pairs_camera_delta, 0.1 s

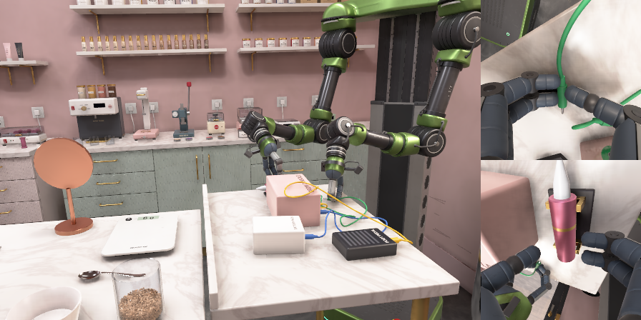R 131 65 1153, 31 95 -9, -18 15 97, 44, tips 0 -31 130, 12 30 131, -12 30 131. L 308 135 1097, 6 96 28, -42 27 -86, 5, tips 0 13 127, 12 -9 130, -12 -9 130. Base. Camera 401, -3 -97 -24

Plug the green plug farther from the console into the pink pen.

R: position x=+0 y=+0 z=+0 grip=+1 thumb thumb_x=+0 thumb_y=+0 thumb_z=+0 index index_x=+0 index_y=+0 index_z=+0 middle middle_x=+0 middle_y=+0 middle_z=+0 | L: position x=+2 y=+0 z=+1 rotation rx=+0.2 ry=+0.0 rz=-0.2 grip=-5 thumb thumb_x=+0 thumb_y=-3 thumb_z=-1 index index_x=+0 index_y=+2 index_z=-2 middle middle_x=+0 middle_y=+3 middle_z=-1 | base forward=+0 left=+0 turn_left=+0.0
